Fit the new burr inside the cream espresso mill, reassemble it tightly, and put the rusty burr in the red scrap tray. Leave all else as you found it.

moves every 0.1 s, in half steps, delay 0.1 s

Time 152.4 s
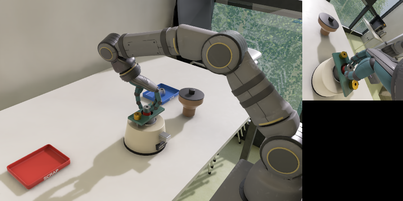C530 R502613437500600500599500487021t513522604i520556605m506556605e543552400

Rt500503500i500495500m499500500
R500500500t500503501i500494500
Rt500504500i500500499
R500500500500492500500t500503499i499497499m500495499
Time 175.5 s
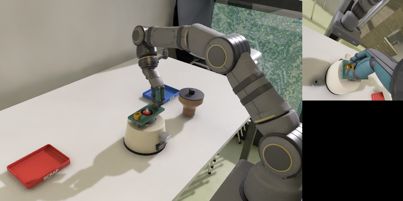C530 R509614446499600500537500407015t514526604i521554606m506555606e549557412

R498498500500568498500t500498500
R498498500500606498500t500498500i499502500m500502500
R500498500500624498500t500497500i499502500m500502500e548444471
R502498500500630500500t499494500i499505499m500505499
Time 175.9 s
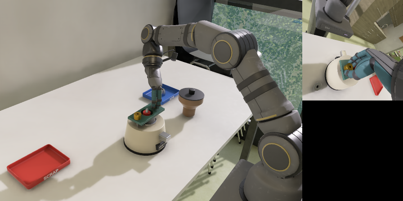C530 R509614446500600500485500401021t514523604i520557606m506557606e554552411

R502498500500630500500
R502498500500630500500t499496500i500503499
R500500500500630500500i500501500m500501500
R500500500500630500500t499500500
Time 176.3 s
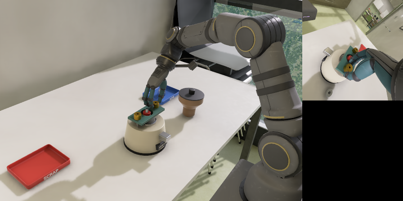C530 R509614446500600500418500442030t514518604i520561605m506561605e564540400

R502500500500630500500
R502500502500628500500
R502500500500624500500
R502500500502616500500
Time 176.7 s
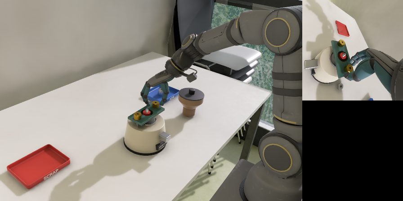C530 R509614446500600499400501508030t513518604i520561605m506561605e571534388

R500498502502598500500
R498498502502580500500
R498498502500570502500
R498500502500568502500
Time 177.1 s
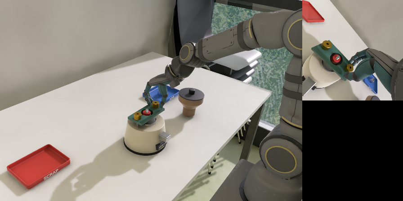C530 R509614445501600500425501566030t513518604i520561605m506561605e577532379

R498498502500570500500
R498500504502572500500
R500498504502574500500
R500498504502588500500
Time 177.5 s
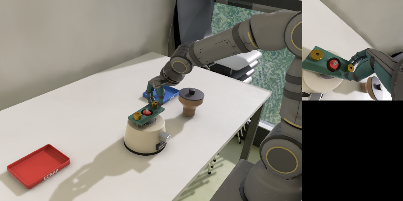C530 R509614445500600499459501591030t513518604i520561605m506561605e576532378

R500498504502608500500
R500498504502624500500
R498498504502630500500
R500500502502630500500
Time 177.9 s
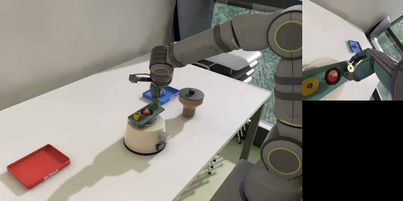C530 R509614446500600500527500596030t513518604i520561605m506561605e566534383

R500500500500630498500
R502500500500630498500
R502500500500630500500
R502502500500630500500
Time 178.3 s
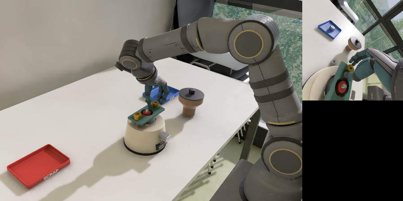C530 R509614446500600500588500547030t513518604i520561605m506561605e550543392

R500500500500630500500i500499500m500499500
R500500500500606498500t500504500i500495500m500495500
R500498502500572498500
R502498502500538500500t500504500i500495500m500495500
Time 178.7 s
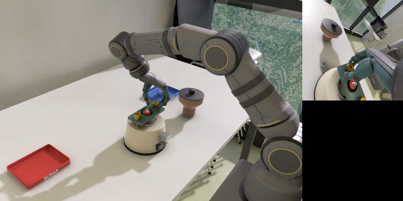C530 R509614446500600500599500486026t513520604i520559605m506559605e543551398

Rt500504500i500495500m500495500
Ri500495500m500501500
Rt500503500i500501500m500501500
Rt500499500i500498499m500498499
R500500500498498500500t500506498i499495498m500494498
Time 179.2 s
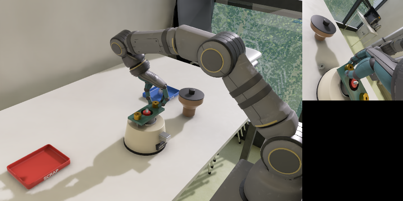C530 R509614446500600500597500475020t513524604i520556606m506557605e542554400

R500500500498468500500t500509497i499492498m500493498
R500500500500424500500t501510497
R500498500500388500500t501511497m499494498
R500498500500372500500t501513497i499492498m499493498
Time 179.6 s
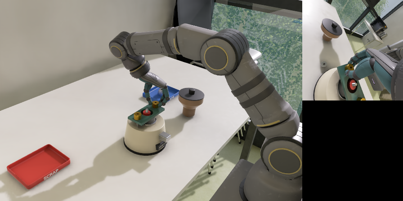C530 R509614446500600500600500501017t513525604i520554605m506555605e543551398

R500498502500370500500t501514496m499492498
R500498502500370500500t501516495i498491497m500492497
R500498502500370500500t501517494
R500498500500368500500
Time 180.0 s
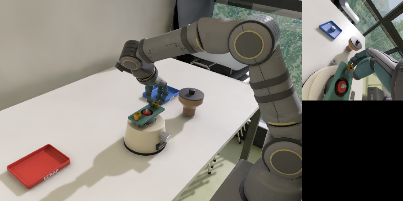C530 R509614446500600500561500579016t513524604i520552605m505554605e558538386

R500498500500368500500
R502500500500370502500
R502498502500382502500
R502500502500398502500
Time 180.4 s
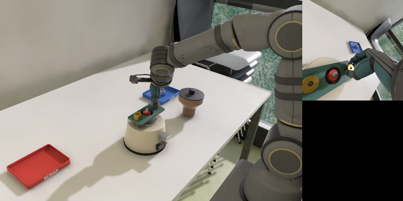C530 R509614445500600500486500599015t514525604i519553605m505554605e573532380

R500500502500410500500
R500500504500418500500
R500498504500426500500
R502498504500432502500t500514496i500494498m500493497
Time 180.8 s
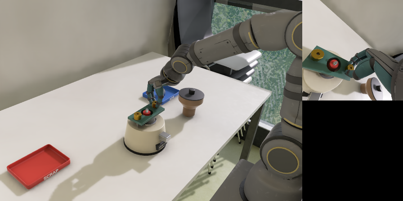C530 R509614445501600500442500582015t513525604i519553605m505554605e577532378

R502500506500434502500t500516495i499492498m500492497
R500500506498426500500
R498500506498416500500
R498498504498404502500
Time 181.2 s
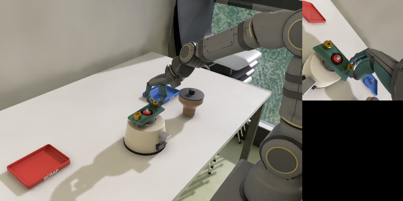C530 R509614445501600500414501550016t514525604i520553605m506554605e577532379

R498498506498390504500
R498498506498378504500
R498498506498372502500
R498498504500370502500t498518494m499493497
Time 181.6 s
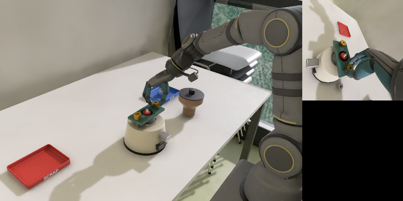C530 R509614445500600500403500475016t515524604i520553605m506553605e568536392

R498498504498368502500
R496498504498368500500
R496500504498368500500
R496500502498368500500
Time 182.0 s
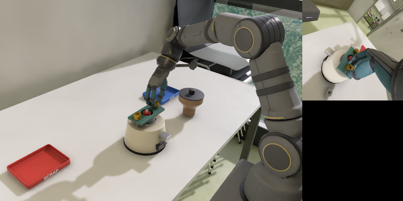C530 R509614446500600501442500418016t514524604i520553605m505553605e561543403

R498500502498368500500
R498498502498372498500
R498498502498398498500
R498498500498430498500t499512496i499492497m500495498
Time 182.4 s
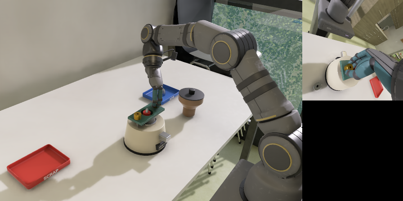C530 R509614446500600500517500402015t513526604i520554606m505553605e551554411

R498498500500468500500t500504499i500497499m500498499
R498500500500502500500t500499500i500501500m500500499
R500500500500550500500t500498500m500501500
R500500500500592498500t500498500i499501500m500502500
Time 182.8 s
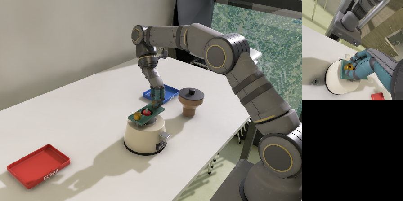C530 R509614446499600500528500404018t513524604i520556606m505554604e549556412

R502498500500620498500t500497500i499502500m500502500
R500498500500630500500t500495500i500506500m500505500
R500498500498630502500t500495500
R502498502498630502500i500503500
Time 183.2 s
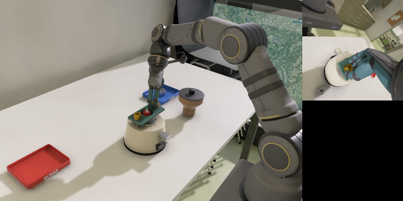C530 R509614446500600500455500411027t512520604i520561606m505558605e559546407

R502498502500630500500m501502501
R502500502500630500500
R500500500500630500500
R500500500500630500500
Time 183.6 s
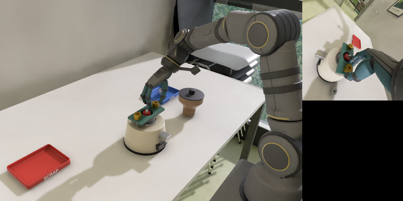C530 R509614446500600500404500471030t512518604i520561606m506561605e568537394

R500500500500626500500i500499500
R502502500500620498500
R502500502500604500500
R500498502502586500500
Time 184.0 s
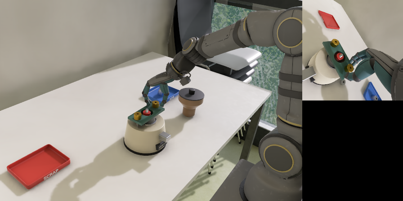C530 R509614445501600499407501536030t512518604i520561606m506561606e574533383

R498498502502574502500
R496498502502568500500
R498498502500570500500
R498498502500572500500
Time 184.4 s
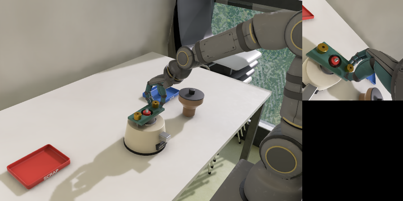C530 R509614445501600500433501574030t512518604i520560606m506561606e577532378

R500500504502574500500
R500500504502580500500
R500498504502598500500
R500498504502618500500
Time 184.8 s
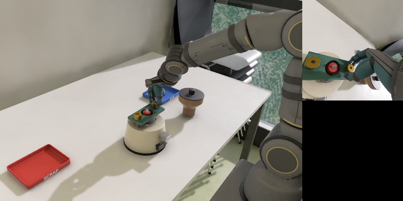C530 R509614445501600499481501598030t512518604i520560606m506561606e573532379

R500498504502628500500
R500500502502632500500
R500500500502632500500
R500502500502632498500
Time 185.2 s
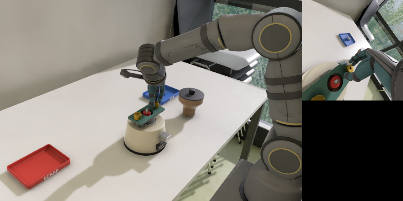C530 R509614446499600500557500582030t512518604i520560606m506561606e559537387

R500500500500630498500
R502502500500630498500
R502500500500630500500
R502500500500616500500t500504501i500494500m500495500
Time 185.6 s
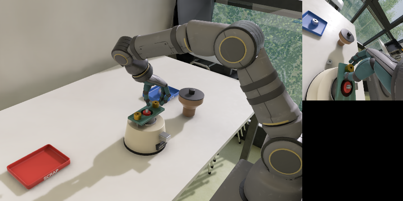C530 R509614446500600500597500526030t512518604i520560606m506561606e548545393

R500498502500586500500m500494500
R500498502500552500500t500504500i500493499
Rt500506500i500493500m500499500
R500500500t500506499i500498499
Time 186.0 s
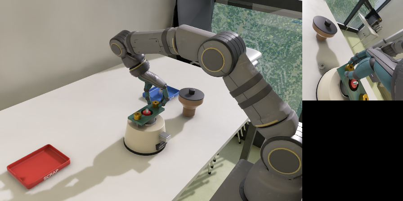C530 R509614446500600500597500475021t512522605i520555606m506557606e542554401

Rt500505500
Rt500501500i500498499m500498499
Rt501506498i499492498m499495498
R500500500498484500500t501513496i498489498m499491497
R500500500500442500500t502517494i498487496m499490496
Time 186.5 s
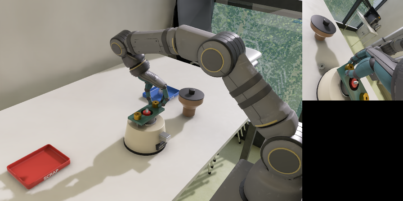C530 R509614446500600500597500475017t513525604i521554605m505556605e542553400

R500498500500402500500t502518494
R500498500500376500500
R500498502500368500500
R500498502500366500500t501518494i498490497
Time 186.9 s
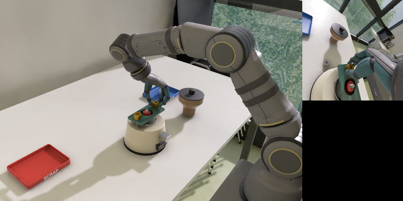C530 R509614446500600500595500532014t513526604i521552605m505555605e549544392

R500498502500368500500
R500498500500370500500
R502498500500370500500
R502498500500370500500
